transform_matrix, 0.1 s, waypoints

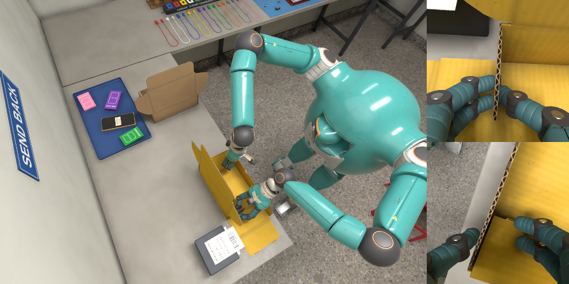R 485 -133 60, -3 -10 -99, 91 41 -7, 36, tips 0 -27 145, 12 25 146, -12 26 146. L 568 53 25, 65 -2 -76, -1 -100 1, 0, tips 0 5 143, 12 -9 146, -12 -9 145. Base. Camera 794 163 956, -28 -40 -88, -87 50 5
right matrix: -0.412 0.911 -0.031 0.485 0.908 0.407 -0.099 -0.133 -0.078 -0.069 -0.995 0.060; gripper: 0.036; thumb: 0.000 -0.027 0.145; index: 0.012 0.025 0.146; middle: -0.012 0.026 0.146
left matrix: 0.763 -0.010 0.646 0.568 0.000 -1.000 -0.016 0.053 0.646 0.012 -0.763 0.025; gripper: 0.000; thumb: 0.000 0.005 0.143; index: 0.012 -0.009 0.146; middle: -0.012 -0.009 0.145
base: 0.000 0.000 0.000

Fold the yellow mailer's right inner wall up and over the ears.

right matrix: -0.335 0.928 -0.164 0.488 0.940 0.317 -0.127 -0.137 -0.066 -0.197 -0.978 0.052; gripper: 0.021; thumb: 0.000 -0.018 0.143; index: 0.012 0.020 0.145; middle: -0.012 0.019 0.145
left matrix: 0.783 -0.008 0.622 0.567 0.000 -1.000 -0.013 0.056 0.622 0.010 -0.783 0.005; thumb: 0.000 -0.017 0.131; index: 0.012 0.012 0.137; middle: -0.012 0.011 0.137
